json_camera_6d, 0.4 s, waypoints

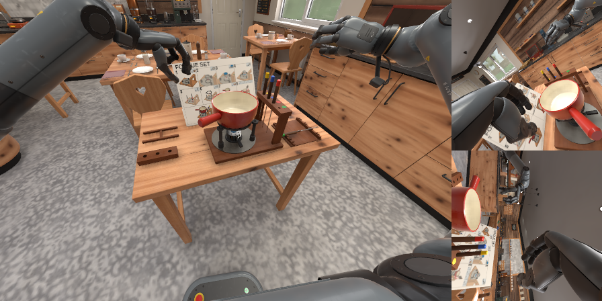R 298 -328 476, -33 -37 87, -85 -28 -44, 26, tips 17 26 124, 25 68 125, 6 69 125, -13 40 66. L -137 -232 455, 23 49 84, -63 74 -25, 26, tips 17 -25 123, 25 -68 125, 6 -68 124, -13 -40 67. Base. Camera 1286, 0 -70 -71
{"right": {"position": [0.298, -0.328, 0.476], "rotation": [-0.404, 0.887, 0.223, -0.854, -0.279, -0.439], "gripper": 0.026, "thumb": [0.017, 0.026, 0.124], "index": [0.025, 0.068, 0.125], "middle": [0.006, 0.069, 0.125], "ring": [-0.013, 0.040, 0.066]}, "left": {"position": [-0.137, -0.232, 0.455], "rotation": [0.740, 0.472, -0.479, -0.630, 0.735, -0.249], "gripper": 0.026, "thumb": [0.017, -0.025, 0.123], "index": [0.025, -0.068, 0.125], "middle": [0.006, -0.068, 0.124], "ring": [-0.013, -0.040, 0.067]}, "base": [0.000, 0.000, 0.000]}

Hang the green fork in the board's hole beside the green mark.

{"right": {"position": [0.332, -0.323, 0.497], "rotation": [-0.525, 0.848, 0.075, -0.833, -0.494, -0.249], "gripper": 0.020, "thumb": [0.017, 0.030, 0.122], "index": [0.025, 0.065, 0.124], "middle": [0.006, 0.066, 0.124], "ring": [-0.013, 0.040, 0.066]}, "left": {"position": [-0.137, -0.232, 0.455], "rotation": [0.740, 0.472, -0.478, -0.630, 0.735, -0.249], "gripper": 0.026, "thumb": [0.017, -0.026, 0.123], "index": [0.026, -0.068, 0.125], "middle": [0.006, -0.068, 0.125], "ring": [-0.013, -0.040, 0.067]}, "base": [0.000, 0.000, 0.000]}
